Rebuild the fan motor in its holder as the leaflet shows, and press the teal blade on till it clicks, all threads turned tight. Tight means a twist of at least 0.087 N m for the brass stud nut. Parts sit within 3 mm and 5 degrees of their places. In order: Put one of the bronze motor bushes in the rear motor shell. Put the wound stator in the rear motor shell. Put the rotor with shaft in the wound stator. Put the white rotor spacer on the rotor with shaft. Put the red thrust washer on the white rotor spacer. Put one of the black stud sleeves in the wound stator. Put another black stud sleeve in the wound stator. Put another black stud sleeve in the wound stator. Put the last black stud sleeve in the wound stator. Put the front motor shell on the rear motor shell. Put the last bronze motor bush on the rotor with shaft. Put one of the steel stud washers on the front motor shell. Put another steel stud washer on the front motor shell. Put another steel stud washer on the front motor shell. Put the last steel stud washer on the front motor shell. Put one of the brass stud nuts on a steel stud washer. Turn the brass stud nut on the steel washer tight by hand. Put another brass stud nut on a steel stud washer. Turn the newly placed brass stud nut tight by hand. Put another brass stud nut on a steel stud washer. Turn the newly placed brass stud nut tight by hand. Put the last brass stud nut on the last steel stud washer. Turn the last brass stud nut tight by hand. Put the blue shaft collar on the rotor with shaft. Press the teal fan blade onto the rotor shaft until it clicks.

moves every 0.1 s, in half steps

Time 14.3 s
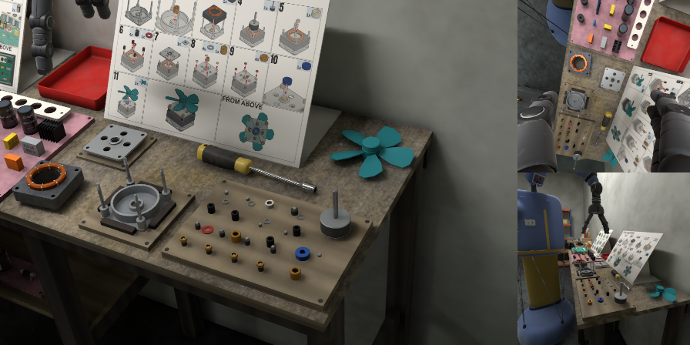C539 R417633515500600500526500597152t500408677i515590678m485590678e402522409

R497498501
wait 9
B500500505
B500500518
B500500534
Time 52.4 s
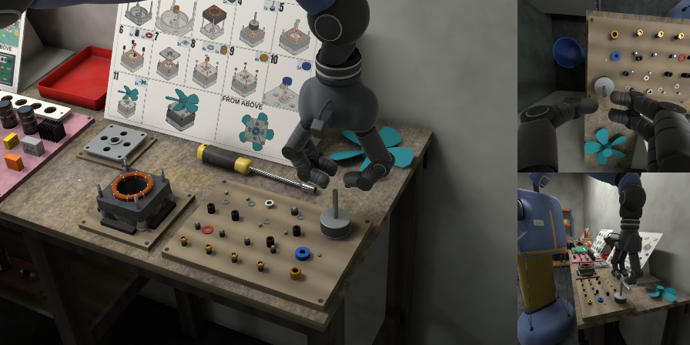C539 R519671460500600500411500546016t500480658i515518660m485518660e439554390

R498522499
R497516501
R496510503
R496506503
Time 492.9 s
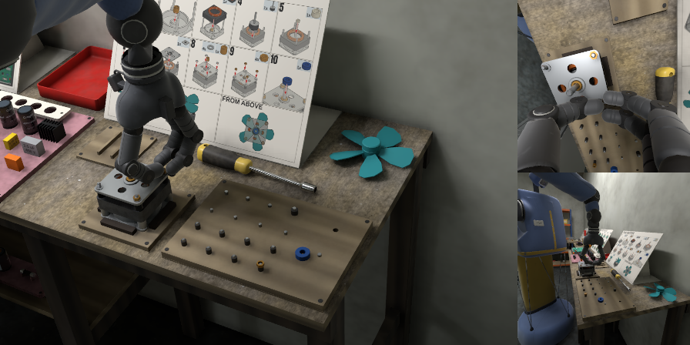C539 R451679481500600500565500576000t500487658i515508658m485510659e439558380

R507494504500410500500t500495501i500509502e493476508
R507496504500406500500t500498500i500508502e493474512
R501496507500406500500i500503501e494476515
R497496510500414500500i500499500
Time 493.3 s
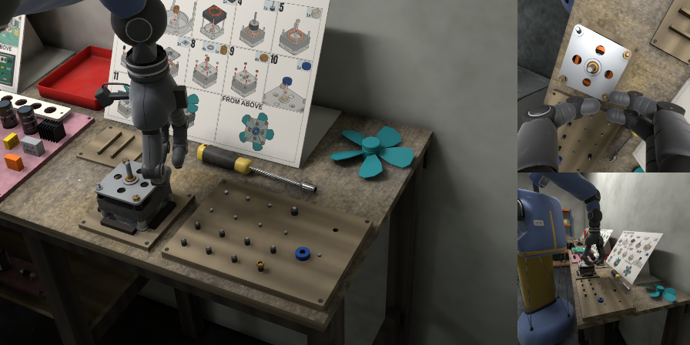C539 R453679481500600500511500599010t500483658i515517660m485515660e437552382

R497498505500446500500
hold
hold
hold
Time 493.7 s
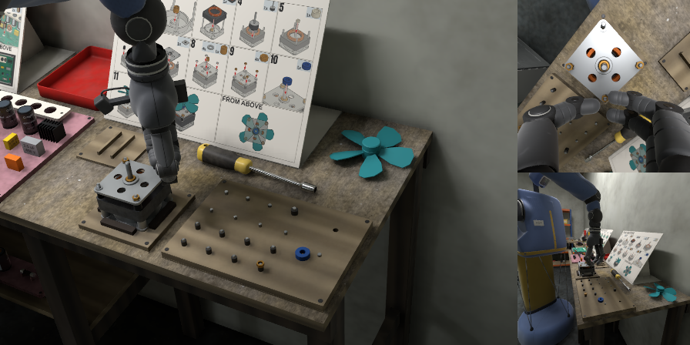C539 R453679482500600500479500598010t500483658i515515660m485515660e437551383

R492496502500494500500
R487496502500490500500
R487496500500488500500e496494498
R486498497500486500500
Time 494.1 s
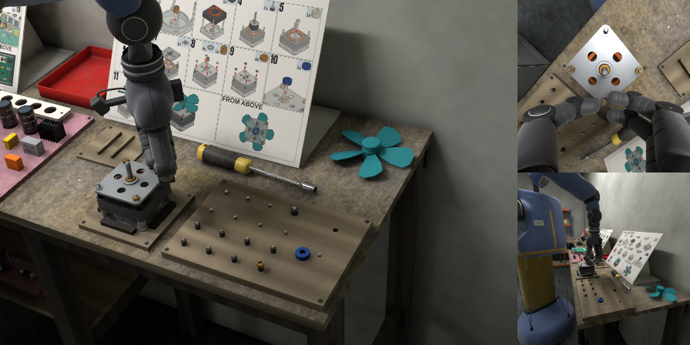C539 R451679482500600500474500597010t500483658i515515660m485515660e436550383

R486498497500486500500
R488498498500488500500t500504500i500496500m500496500
Rt500505500i500495500m500495500
Ri500495500m500495500
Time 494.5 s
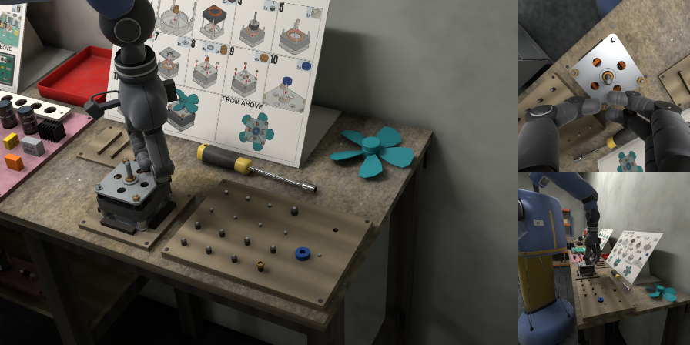C539 R449678481500600500465500594004t500486658i515513660m485513660e436549382

Rt500504500i500495500m500499500
R497498501500502500500t500499500i500499500
R496498503500520500500t500505497i500496498m500494497
R495498504500540500500t500511492i500492494m500488493
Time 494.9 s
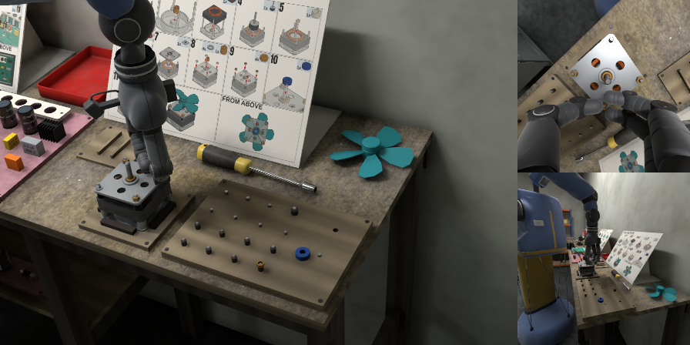C539 R449678481500600500471500596001t500487658i515509660m485513661e436550382

R497498505500550500500t500514490i500490493m500486492e505514503
R497498505498552499500t500515489i500491494m500484491
R499498506498552499500i500495498
R499498506500548500500t500517489i500495498m500482490
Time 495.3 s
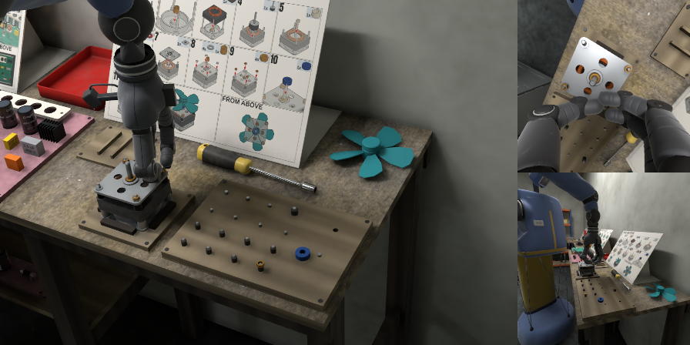C539 R448678482500600500509500600000t500488658i515501655m485513661e437552382

R498498504500530500500i500495498
Rm500481490
Ri500494497m500480489
hold
hold
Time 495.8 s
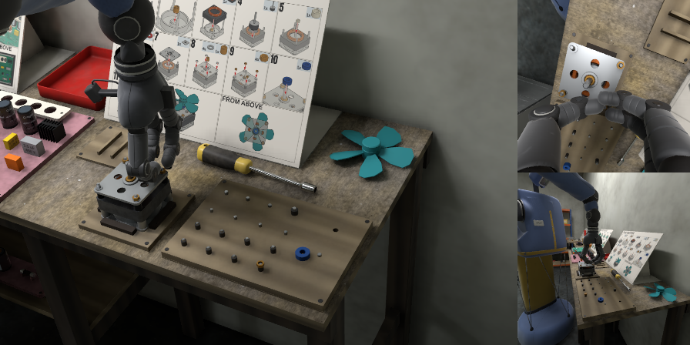C539 R448678482500600500521500598000t500489659i515501656m485513661e437553382

R500500504500512500500
R500500504500522500500
R500500504500526500500e502504501
R500500504500526500500
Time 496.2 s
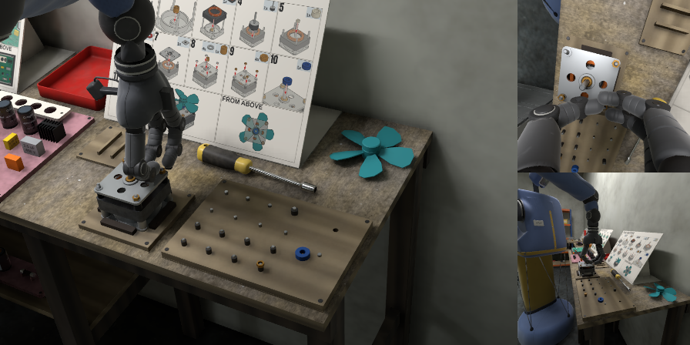C539 R449678482500600500534500594000t500489659i515500656m485513662e437554382

R500500504498526499500
R500500504500526500500
R500500504500518500500
hold
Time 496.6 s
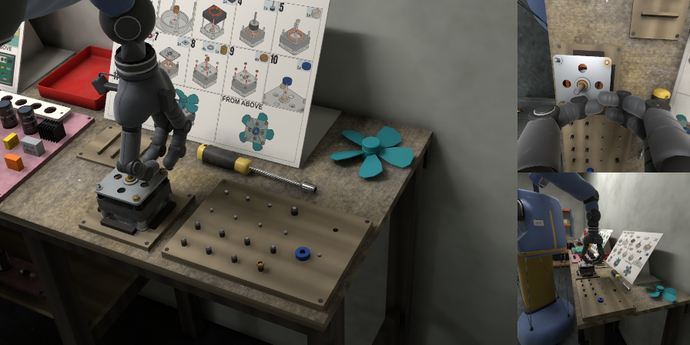C539 R449678483500600500549500587000t500489659i515500656m485513662e438555382

hold
R499498502
hold
hold
hold
R497498501
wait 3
Rt500517489m500481489
Rt500508495i500497498m500490495
Rt500499500i500500499m500499500
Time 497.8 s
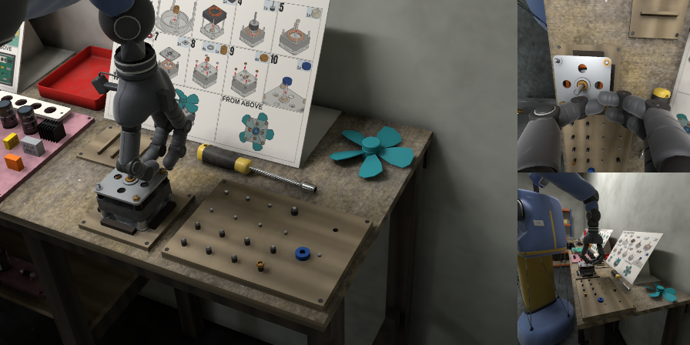C539 R449678483500600500549500587000t500489659i515501656m485514662e438555381

Rt500498500i500502500m500501500
Rt500497500i500503500m500503500
Rt500496500i500504500m500505500
Rt500495500i500510502m500505500
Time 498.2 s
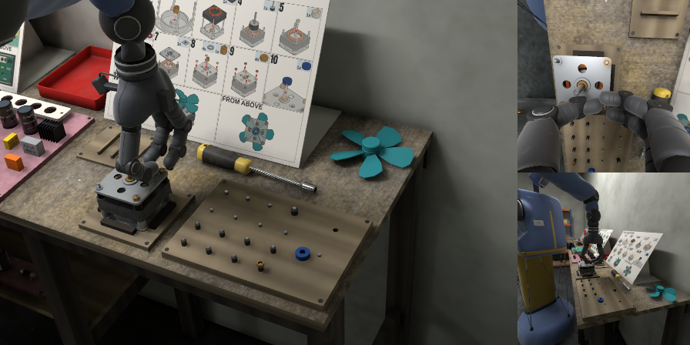C539 R449678483500600500549500587000t500487659i515503656m485515662e438555381

Ri500511503m500501499
Ri500509503
Ri500506502m500498498
hold
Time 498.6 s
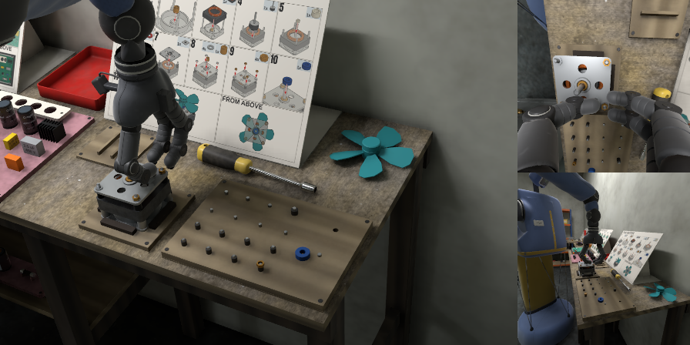C539 R449678483500600500549500587011t500482659i515514659m485517661e438555381

Ri500502501
hold
hold
R501482503
R502466501500496500500
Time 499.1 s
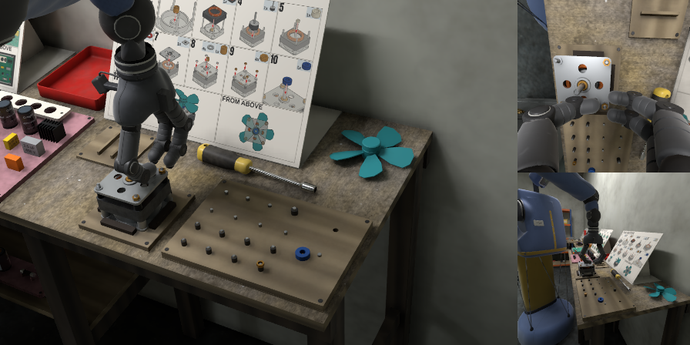C539 R449677483500600500549500587011t500482659i515516660m485516660e438555381

R508462493500482500500
R516472484500466500500
R523486474500450500500e488482480
R532498467500438500500e488484480
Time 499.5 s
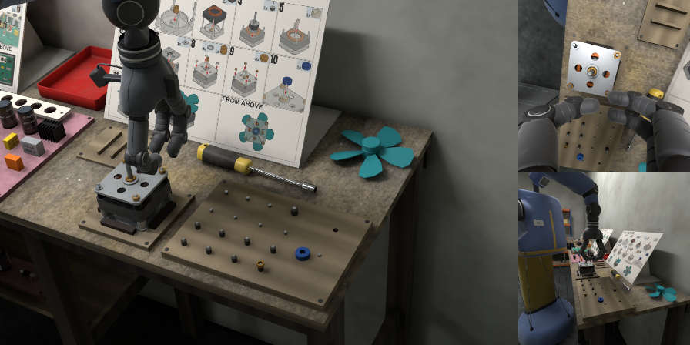C539 R451672480500600500533500595011t500482659i515516660m485516660e435550378

R533504464500432500500e490490481
R533506464500430500500e492494477
R532504463500430500500e491492479
R532504463500430500500e490492481
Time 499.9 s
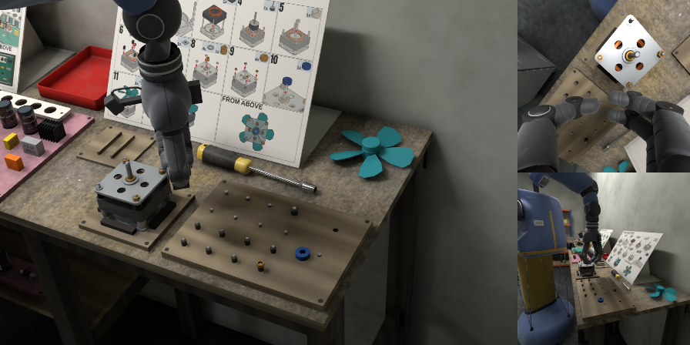C539 R460673471500600500476500597011t500482659i515516660m485516660e433547373

R533506464500430500500e492494482
R534506462500430500500e492492485
R534504462500428500500
R533504464501430498500
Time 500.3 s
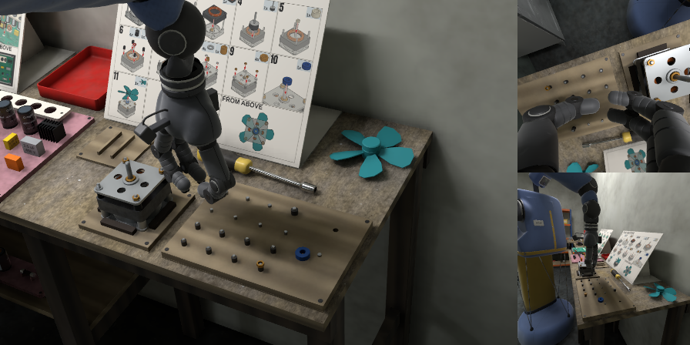C539 R468675463499600500430499571011t500482659i515516660m485516660e431545370

R532506463501430498500
R532506463498430499500e491486495
R533504464498430499500e497502489
R533504465500430500500e502520476
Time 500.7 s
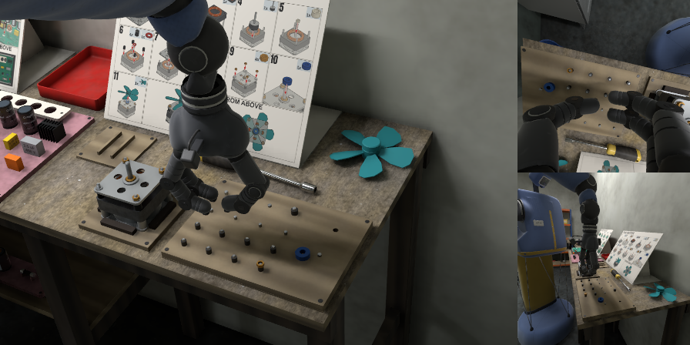C539 R475676455500600500405500532011t500482659i515516660m485516660e429543367

R534506462500430500500e503522474
R533506464501430498500e504528475
R530506466501436498500e504524480
R525506470498444499500e505524482
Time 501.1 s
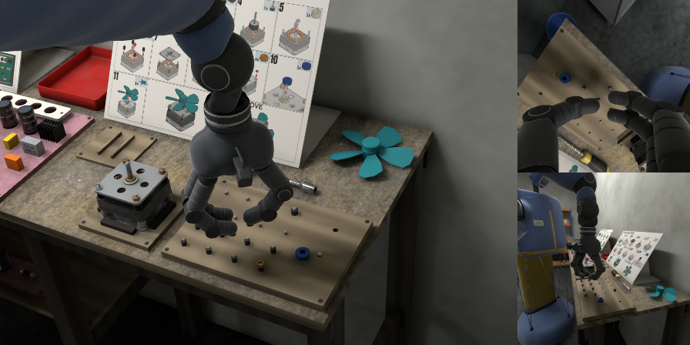C539 R482678447500600501402500481011t500482659i515516660m485516660e429548361

R522506476498452499500e508532481
R517510482500462500500e506528485
R509516487500474500500
R506516494499484497500
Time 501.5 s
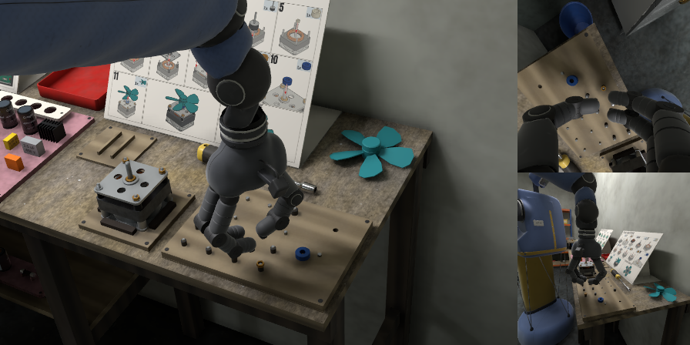C539 R487681442499600500413500450011t500482659i515516660m485516660e430552359

R501514498499490497500
R500512500
R500508500
R499506502500500500500
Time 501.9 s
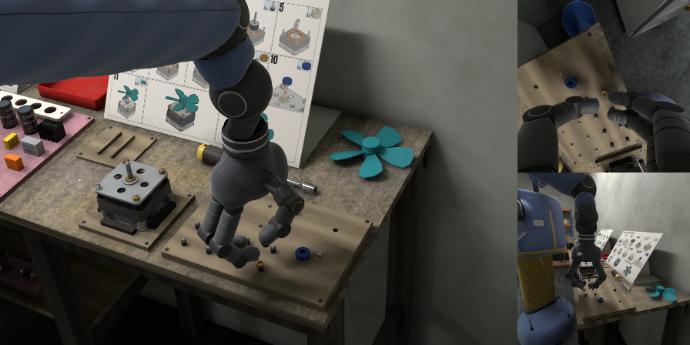C539 R488684441500600500417500445011t500482659i515516660m485516660e431553359

R497502501
R496502503
hold
hold
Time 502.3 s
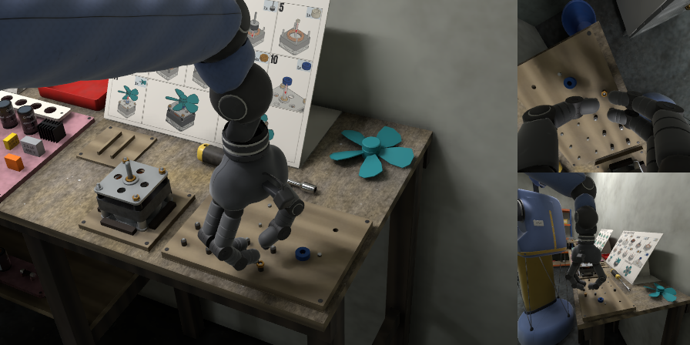C539 R488685441500600500417500444011t500482659i515516660m485516660e431554359

hold
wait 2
R499504502500508500500
R499510502500514500500
R497512501500514500500
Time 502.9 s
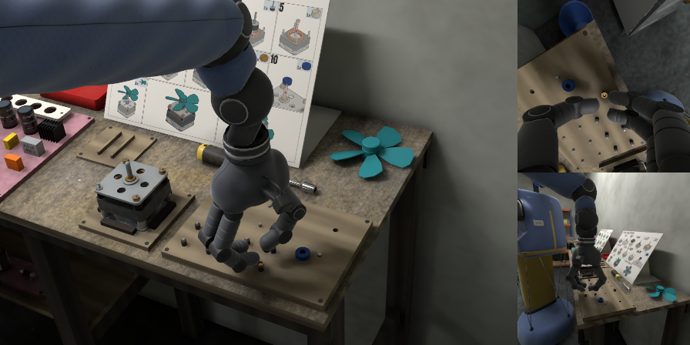C539 R488687441500600500414500449011t500482659i515516660m485516660e432556359

R497510501500510500500
R499510502500506500500
R498508504
R496506503
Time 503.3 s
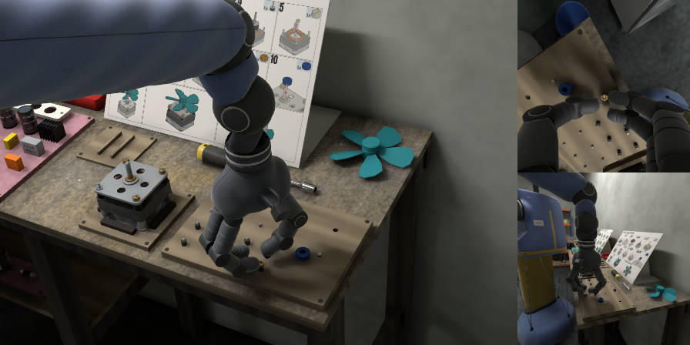C539 R488690441500600500411500453011t500482659i515516660m485516660e432558359

R497504501
hold
R499500502
Rt500505499i500496500m500496500
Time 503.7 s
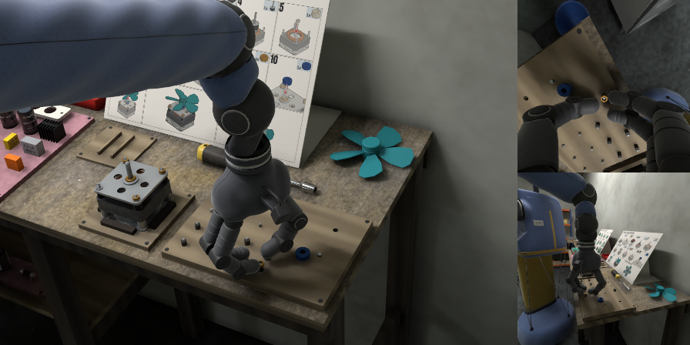C539 R488691441500600500412500453011t500482659i515516660m485516660e433558359

Ri500495500m500495500
Rt500505500
Rt500504500i500495500m500495500
Rt500499500i500499500m500495500
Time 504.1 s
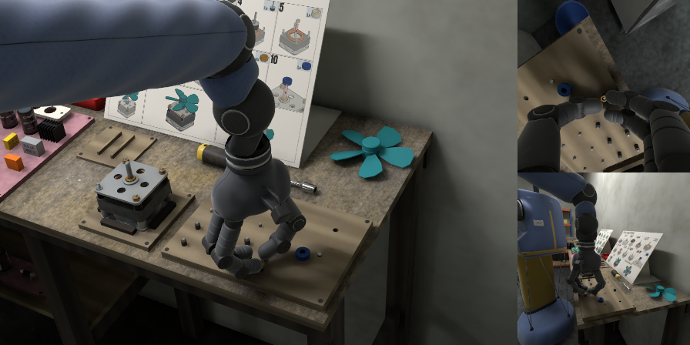C539 R488691441500600500412500453002t500487659i515512661m485511660e433558359

Ri500500499m500495500
Rt500501498i500498498m500500499
Rt500504499i500497499m500500499
Ri500497499m500501499
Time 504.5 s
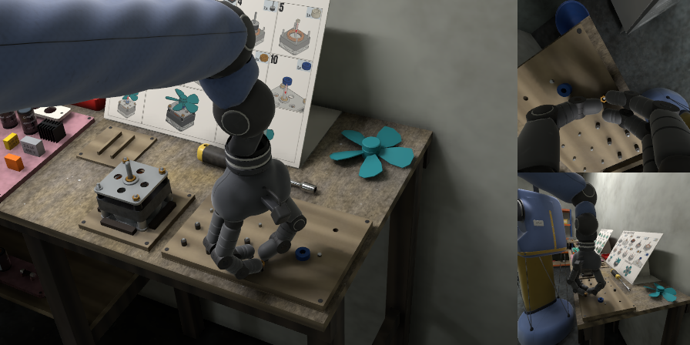C539 R488691441500600500412500453001t500487658i515512660m485508659e433559359

Rt500503499
Ri500496498
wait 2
R497488501
R496478503
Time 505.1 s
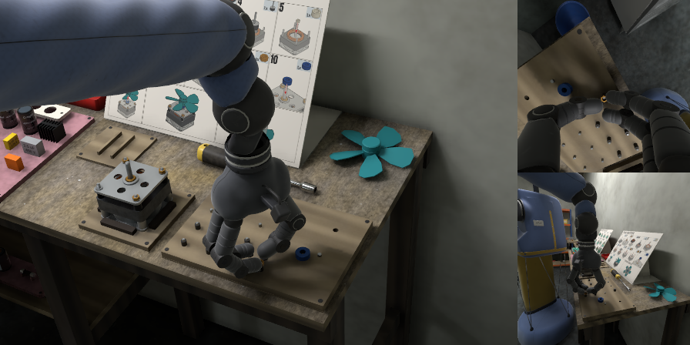C539 R488689441500600500412500453001t500487659i515512661m485509659e432558359

R493464505500496500500
R487456507500490500500e491472504
R472452514500476500500
R454454525500462500500
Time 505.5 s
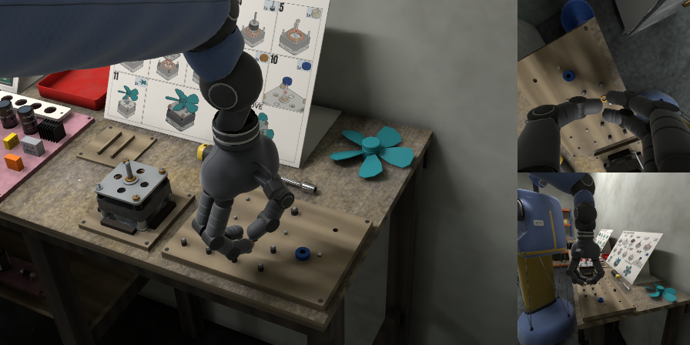C539 R484681443500600501418500442001t500487659i515512661m485509659e430552358

R440464531500450500500
R432476533499444502500
R431484535499442502500
R431486535499442502500e491472516
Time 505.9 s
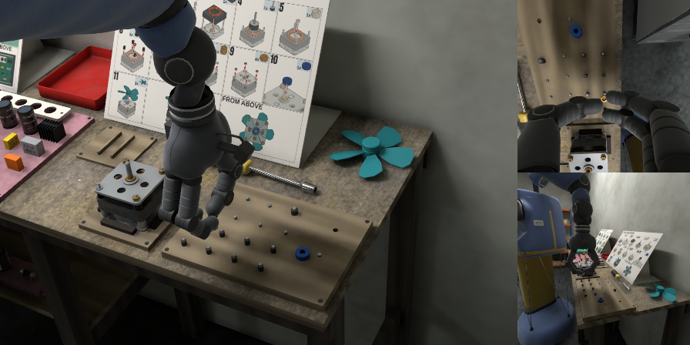C539 R470676450500600500449500414001t500487659i515512661m485509659e427545360

R431484535500442500500e490470518
R429484534502442501500e491474516
R428484536501440503500
R431484535501442503500
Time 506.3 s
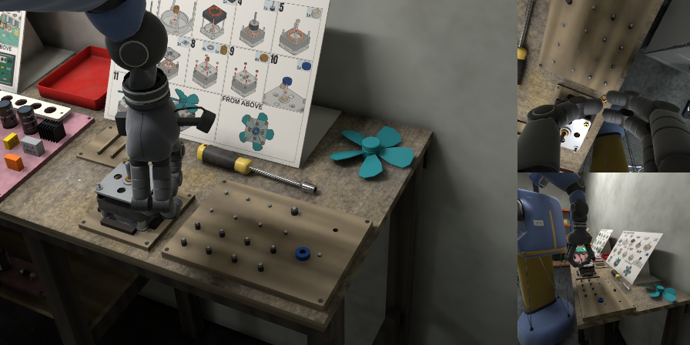C539 R454674457500600500491500400001t500487659i515512661m485509659e425538364

R431486535501442503500
R429486534501442503500
R429486534499442502500e495476527
R431484535500442500500e494474528
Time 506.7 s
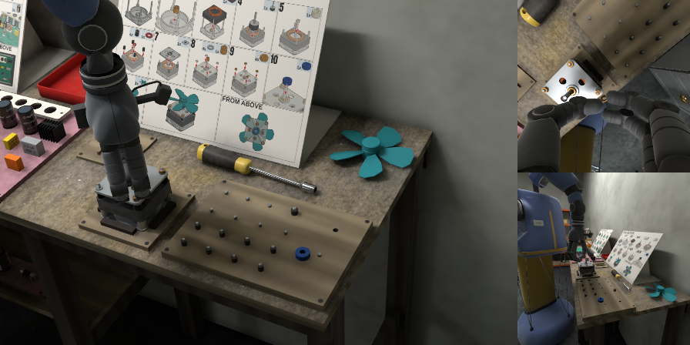C539 R440671464500600499534499406001t500487659i515512661m485509659e424532370

R436486534502446501500e494478524
R443488530501452503500
R451496523501460503500
R460502519501468503500
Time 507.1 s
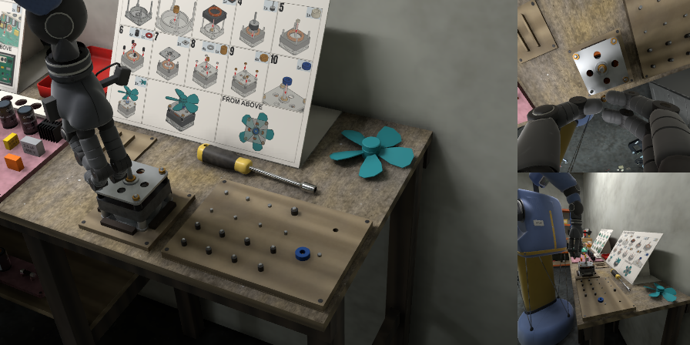C539 R428670469500600500564500423001t500487659i515512661m485509659e422527376

R472508514500476500500
R480514512500484500500
R487514507502492501500
R494512503502496501500
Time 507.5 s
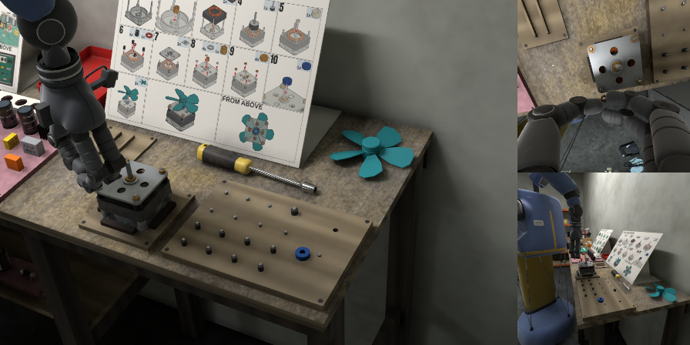C539 R425673471500600500572500430001t500487659i515512661m485509659e424529379

R496510503
R496506503
R499502502
R499500502
